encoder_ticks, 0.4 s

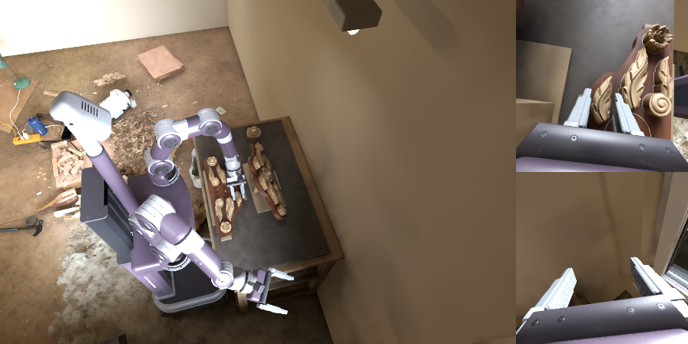R joints 48 -18 36 116 -51 -27 -135, 413 -465 1196, 82 -39 -41, -47 -87 -11, 94. L joints 6 26 50 94 68 35 18, 371 104 860, -1 -54 -84, -100 1 0, 37. Torso joints 737. Base. Camera 252 -675 2302, 15 52 -84, 97 -25 1
2596,1846,2454,3367,1471,1741,509,94,2122,2341,2614,3122,2826,2448,2251,37,737,0,0,2048

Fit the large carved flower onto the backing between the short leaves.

2597,1846,2454,3367,1471,1740,509,94,2122,2322,2603,3142,2812,2452,2267,36,737,0,0,2048
